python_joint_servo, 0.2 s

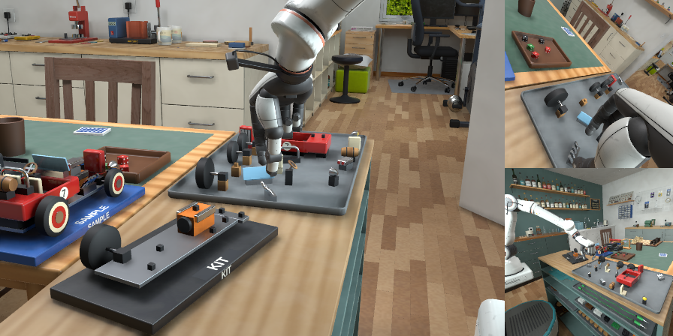R joints 36 16 106 -40 31 41, 556 -397 833, 0 0 -100, 51 -86 0, 27, tips 21 33 177, 22 99 179, 9 62 105, -14 57 94, -30 56 84. Torso joints 363. Base. Camera 270 585 1137, 29 -91 -30, -95 -31 1
arm.servo_j([0.621, 0.284, 1.855, -0.703, 0.539, 0.713])
arm.gripper.move(0.027)
arm.move_thumb(0.021, 0.033, 0.177)
arm.move_index(0.022, 0.099, 0.179)
arm.move_middle(0.009, 0.062, 0.105)
arm.move_ring(-0.014, 0.057, 0.094)
arm.move_little(-0.030, 0.056, 0.084)
torso.move(0.363)
base.move(0.000, 0.000, 0.000)

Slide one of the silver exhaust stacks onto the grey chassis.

arm.servo_j([0.621, 0.293, 1.864, -0.722, 0.525, 0.746])
arm.gripper.move(0.026)
arm.move_index(0.021, 0.100, 0.179)
